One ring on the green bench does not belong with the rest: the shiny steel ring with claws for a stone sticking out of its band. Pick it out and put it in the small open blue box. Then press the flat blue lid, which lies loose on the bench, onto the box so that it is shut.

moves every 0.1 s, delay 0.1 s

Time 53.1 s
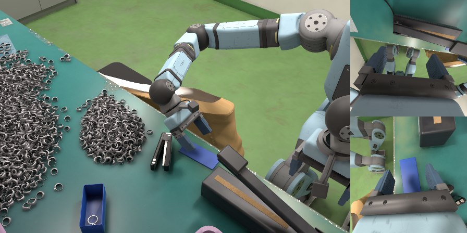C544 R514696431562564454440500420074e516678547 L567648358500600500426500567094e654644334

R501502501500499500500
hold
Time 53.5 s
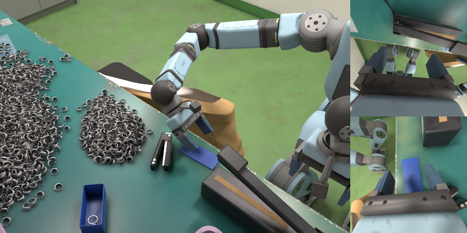C544 R515696431562564455441500419074e516678547 L567648358500600500426500567094e654644334

hold
R500508500
R501518500
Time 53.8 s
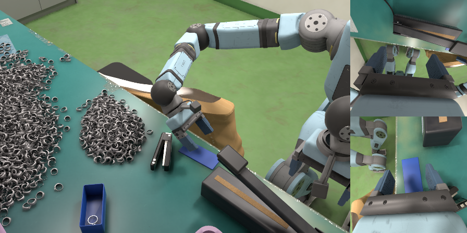C544 R515699431562564455441500419074e516678547 L567647358500600500426500567094e654644334

R501522499
R500521499
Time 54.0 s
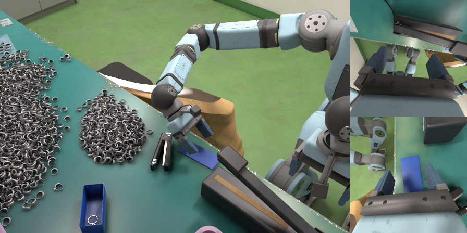C544 R515702431562564455441500419074e517680547 L567648358500600500426500567094e654644334

R500518500
R500515500
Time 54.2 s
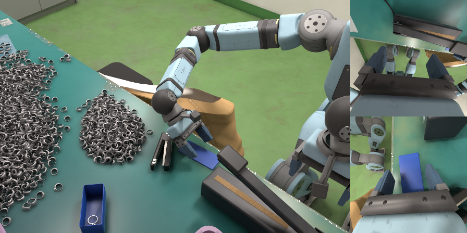C544 R515707431562564455441500419074e517681547 L567648358500600500426500567094e654644334

R500510500
hold
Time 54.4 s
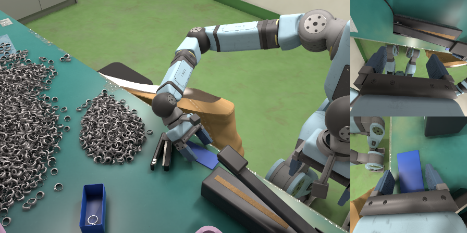C544 R515709431562564455441500419073e517682547 L567648358500600500426500567094e654644334

hold
R500501501500499500460
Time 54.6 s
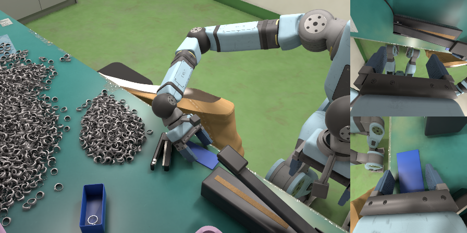C544 R515709431562564455441500419073e517682547 L567647358500600500426500567094e654644334

R500501501500499500460
R500501500500500500460
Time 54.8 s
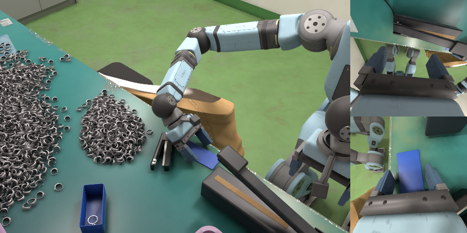C544 R515709431562564455442500419057e517682547 L567647358500600500426500567094e654644334

R500501500501500500490
R500501500501500500490
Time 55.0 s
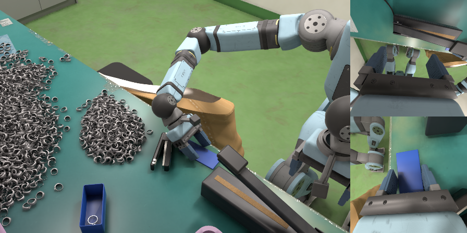C544 R515709431562564455441500419057e517682547 L567647358500600500426500567094e654644334

R500501500500500500490
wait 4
R499494501
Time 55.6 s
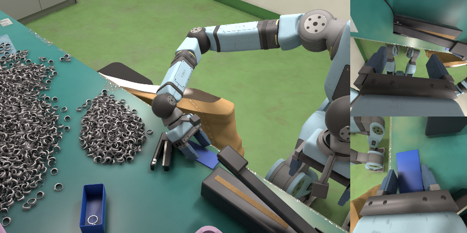C544 R515709431562564455441500419057e517682547 L567647358500600500426500567094e654644334

R498486501
R498478501
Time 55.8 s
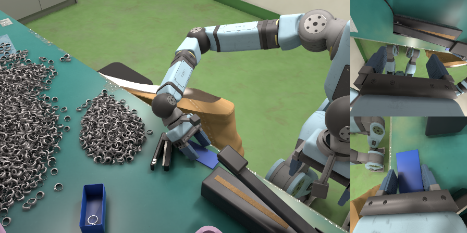C544 R514706431562564455441500419057e517681547 L567648358500600500426500567094e654644334

R499476501
R498478501
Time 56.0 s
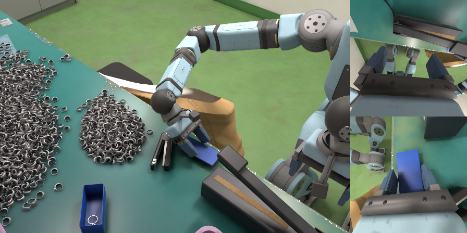C544 R514702432562564455441500419057e517679547 L567647358500600500426500567094e654644334

R498483500
R499491500
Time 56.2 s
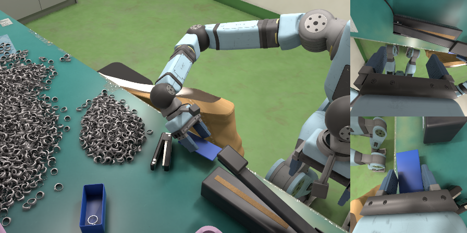C544 R514698432562564455441500419057e516678547 L567647358500600500426500567094e654644334

hold
hold
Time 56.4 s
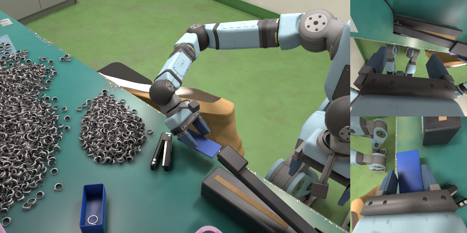C544 R514696432562564455442500419057e516678547 L567647358500600500426500567094e654644334

R492497495500502500500
R483492489500505501500
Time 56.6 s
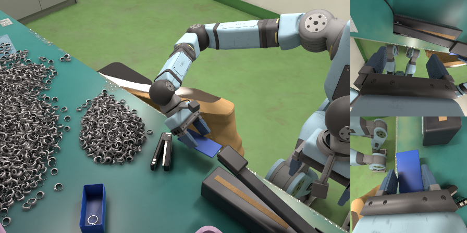C544 R513696432562564455441500419057e516678546 L567647358500600500426500567094e654644334

R474488484500507501500
R467486481500509500500e493496480
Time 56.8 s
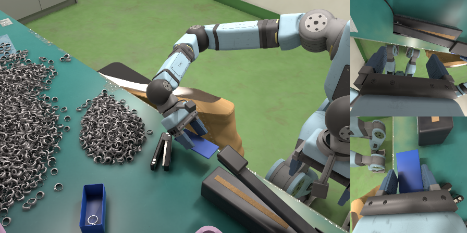C544 R507693428559564451436500423057e515678542 L567648358500600500426500567094e654644334

R462486476501511500500
R459487472501513501500
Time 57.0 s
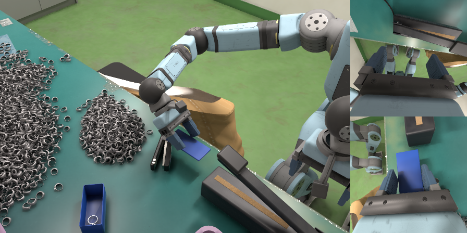C544 R501691424557564448432501427057e513677537 L567648358500600500426500567094e654644334

R458491470501513502500
R458494470501514502500
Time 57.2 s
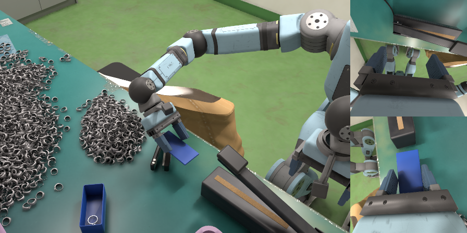C544 R491688418551565444425501433057e511677529 L567648358500600500426500567094e654644334

R458496471501514501500
R459498471501514501500
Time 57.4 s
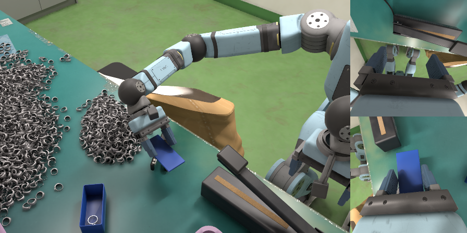C544 R482687411544566440419501441057e510676522 L567648358500600500426500567094e654644334

R460500471501514501500
R460500471501514501500
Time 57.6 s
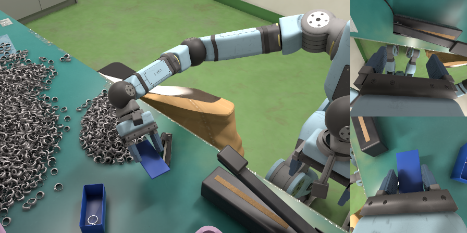C544 R471686403536567435412501452057e510675514 L567648358500600500426500567094e654644334

R461500471500515501500
R463499471499515501500
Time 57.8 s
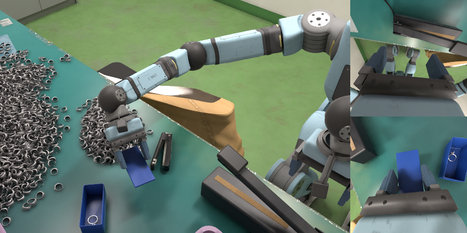C544 R464686398531567433409501459057e510673506 L567648358500600500426500567094e654644334

R463499471499514501500
R464500471499514501500
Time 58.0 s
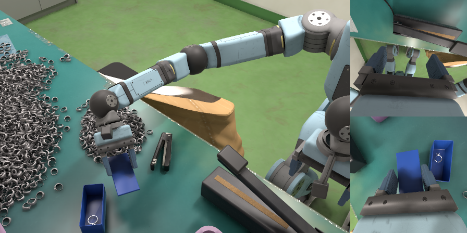C544 R456686392524567429405501469057e510671497 L567648358500600500426500567094e654644334

R468500472498513501500
R472500476498511500500
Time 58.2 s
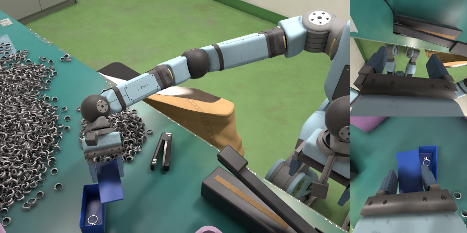C544 R447686384515566426402501481057e512668487 L567648358500600500426500567094e654644334

R480500483498508500500
R487500490499505501500
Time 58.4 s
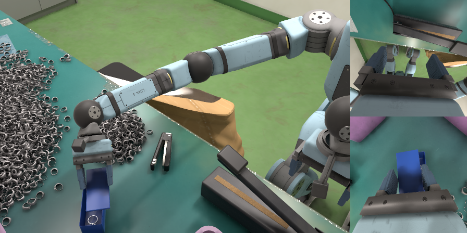C544 R442686380511564424401501487057e514665480 L567648358500600500426500567094e654644334

R493500496
R498500498500501500500
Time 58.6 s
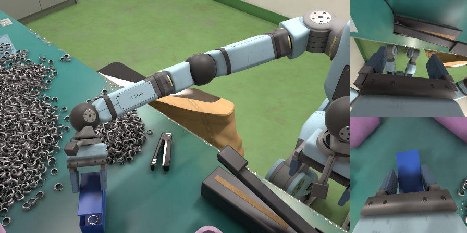C544 R441686379509564424401500489057e514664477 L567648358500600500426500567094e654644334

R499500499
hold
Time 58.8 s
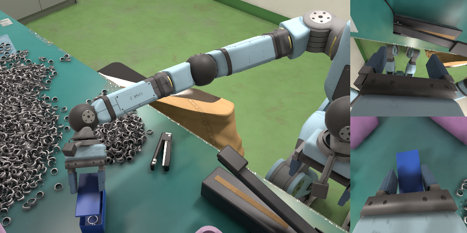C544 R440686379508564424401500489057e515664476 L567648358500600500426500567094e654644334

hold
L500500500
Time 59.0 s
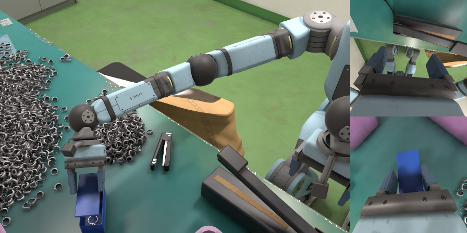C544 R440686379508564424401500489057e515663476 L567648358500600500426500567094e654644334

R500502500
R501508499
R501515499
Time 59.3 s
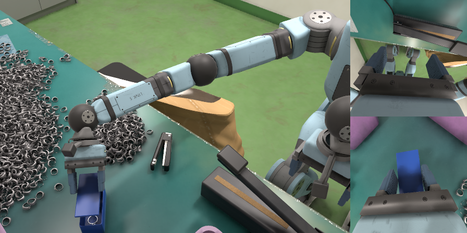C544 R440687379508564424401500489057e515664476 L567647358500600500426500567094e654644334

R501516499
R500514499
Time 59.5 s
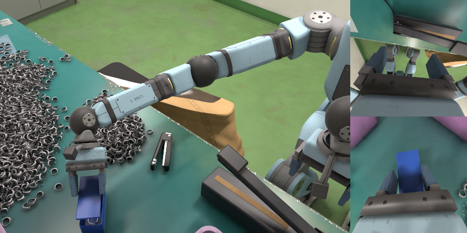C544 R441690379509564424401501489057e515666476 L567648358500600500426500567094e654644334

R500511499
R500509499
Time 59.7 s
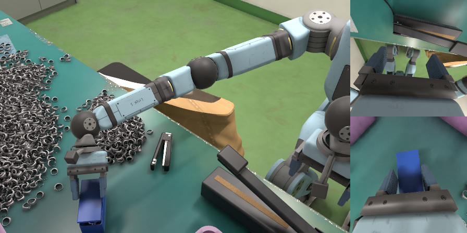C544 R441693378509564424401501489057e515667475 L567648358500600500426500567094e654644334

R500508500
R501507500
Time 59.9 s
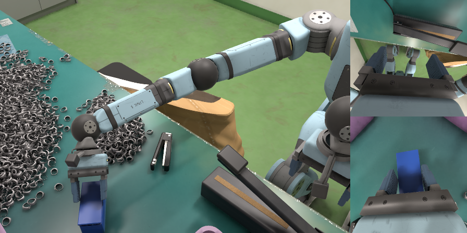C544 R441695378509564424401500489057e516668475 L567648358500600500426500567094e654644334

R500506500
R500507499
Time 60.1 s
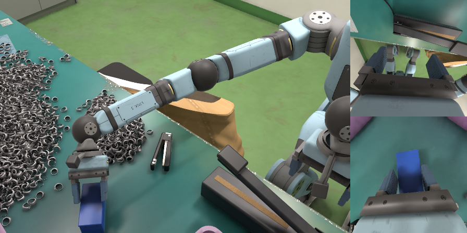C544 R441696378508564424401500489057e516668475 L567647358500600500426500567094e654644334

R500508499
hold
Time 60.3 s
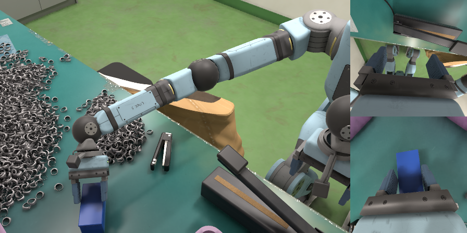C544 R441696378508564423401500489057e516668475 L567647358500600500426500567094e654644334

hold
R500510499
R500512499
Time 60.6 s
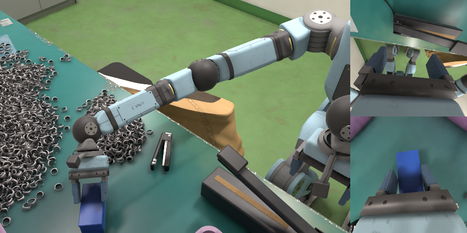C544 R441696378508564423401500489057e516668475 L567647358500600500426500567094e654644334

R500514499
R500515499
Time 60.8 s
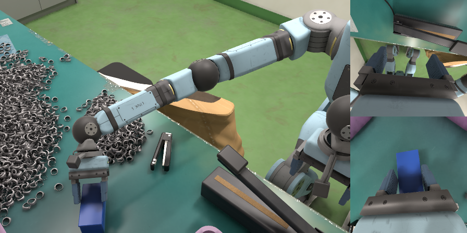C544 R441696378508564423401500489057e516668474 L567647358500600500426500567094e654644334

R500516499
hold
hold
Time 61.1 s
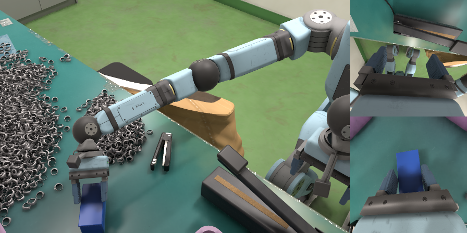C544 R441696378508563423401500489057e516668474 L567647358500600500426500567094e654644334

R500511499501499499521
R500506499
R500503499
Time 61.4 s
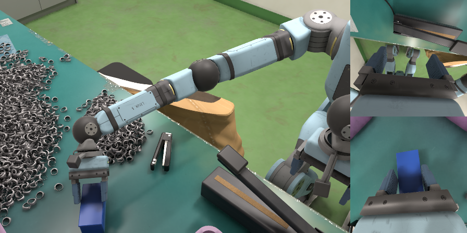C544 R441696378508563423401500489057e516668474 L567647358500600500426500567094e654644334

R501499499501500500500
R501488499
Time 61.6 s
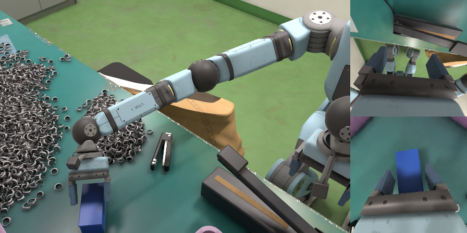C544 R441697378509564424401501489078e516668475 L566648358500600500426500567094e654644334

R500483502
R501476507
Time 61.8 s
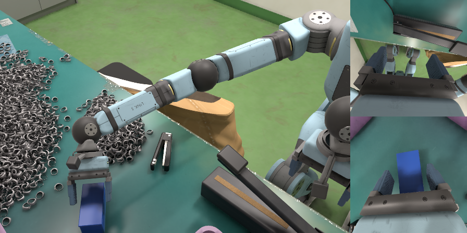C544 R441694378508564424401500489078e515667475 L567647358500600500426500567094e654644334

R502468514
R505460521
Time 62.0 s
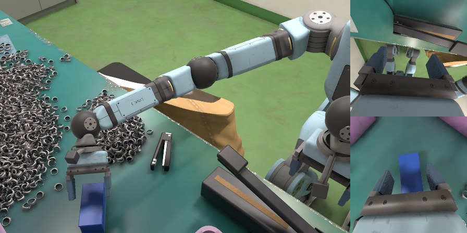C544 R441686381508564424401500489078e513665481 L567648358500600500426500567094e654644334

R508458525
R509464527
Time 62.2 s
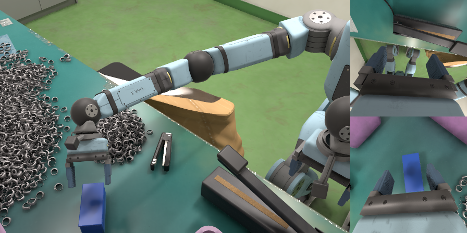C544 R443676386508565424401500489078e511664490 L567647358500600500426500567094e654644334

R507471525
R504484515
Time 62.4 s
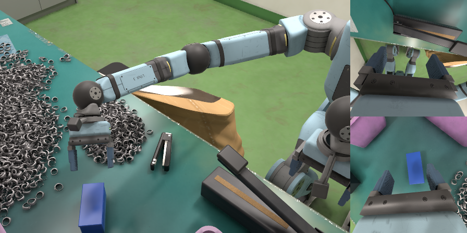C544 R444671391508565424401500489078e509663497 L567647358500600500426500567094e654644334

hold
R500501500
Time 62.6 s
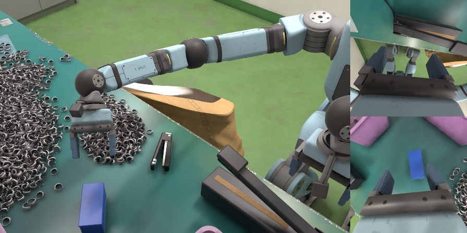C544 R445668393508564424401500489078e509663498 L567647358500600500426500567094e654644334

hold
hold
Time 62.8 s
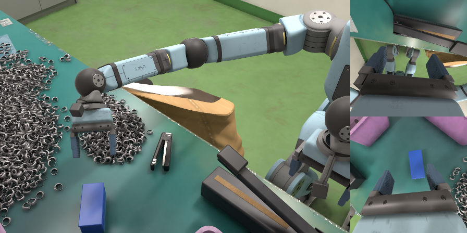C544 R445669393508564424401500489078e509663498 L567648358500600500426500567094e654644334

hold
hold
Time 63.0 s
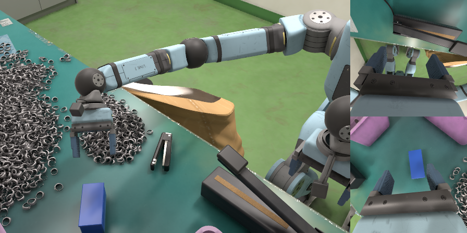C544 R445668393508564424401500489078e509663498 L567647358500600500426500567094e654644334

hold
hold
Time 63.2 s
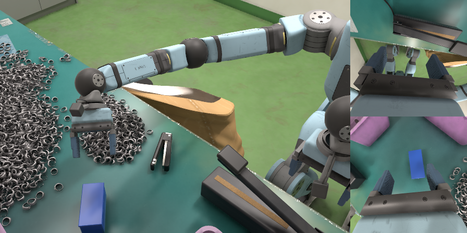C544 R445669393509564424401500489078e509663498 L567648358500600500426500567094e654644334

hold
hold
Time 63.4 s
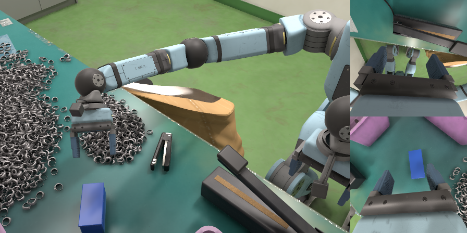C544 R445669393509564424401500489078e509663498 L567647358500600500426500567094e654644334

hold
hold
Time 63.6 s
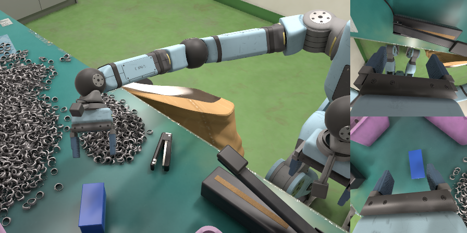C544 R445669393509564424401500489078e509663498 L567648358500600500426500567094e654644334

done
